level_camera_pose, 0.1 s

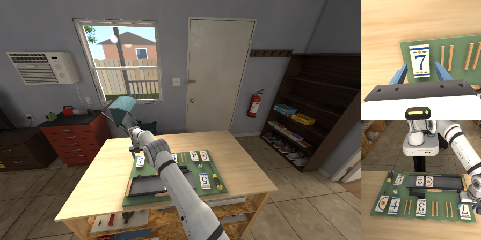R -305 684 665, 1 100 -1, 99 0 13, 72. Camera 749, 0 48 88, 100 0 0
R424671416501600499599500513072

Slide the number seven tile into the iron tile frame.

R424672416
